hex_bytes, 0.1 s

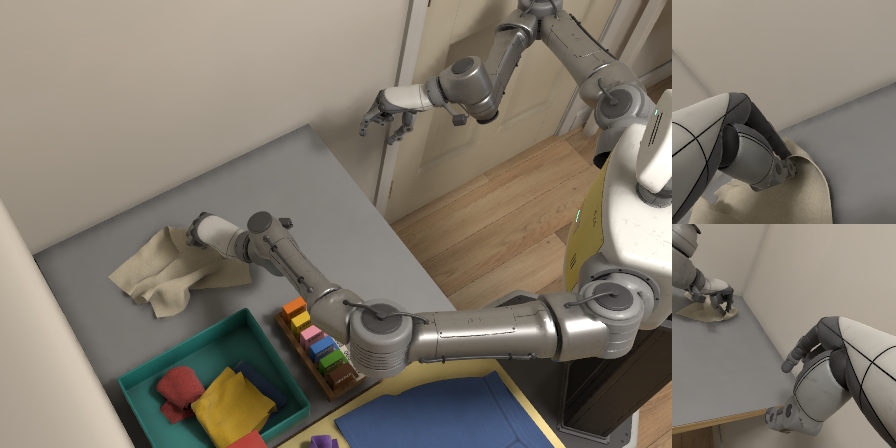R 171 1371 1072, -35 92 -16, -93 -34 9, 30, tips 13 19 134, 16 83 135, 7 47 80, -11 43 72. L -209 1482 864, -48 85 21, 78 52 -34, 0, tips 18 -45 133, 18 -58 135, 7 -49 67, -11 -46 60. Base. Camera 1504, 5 85 52, 100 -6 0

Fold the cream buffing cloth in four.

80D8057FC7FB808811B5680080080080080080080080080080080080080E7F37E37EF7E67EFFFF800800800800800800800800800800800800800800800
